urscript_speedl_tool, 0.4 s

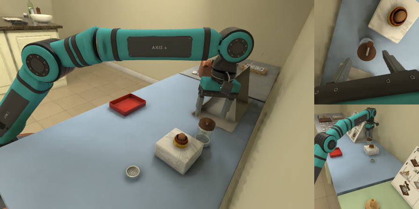R 211 294 471, 0 100 0, -100 0 -3, 78. Camera 423, 5 51 86, 99 -10 0

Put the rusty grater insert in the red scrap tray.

speedl(in_tool([0.106, 0.146, -0.033, 0.00, 0.00, 0.00]), a=5)
rq_move(130)
